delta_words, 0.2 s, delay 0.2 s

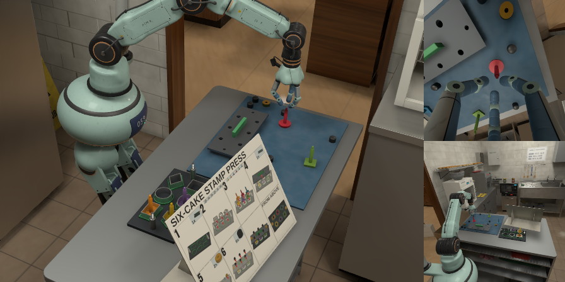R 281 1098 1663, 0 100 0, 100 0 7, 24, tips 0 -20 146, 17 10 147, -17 10 147. Base. Camera 1211, 1 61 79, 100 -2 0

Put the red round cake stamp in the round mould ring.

R right 4 down 4 away 6 tipaway 0 close 1t500500500i500500500m500500500
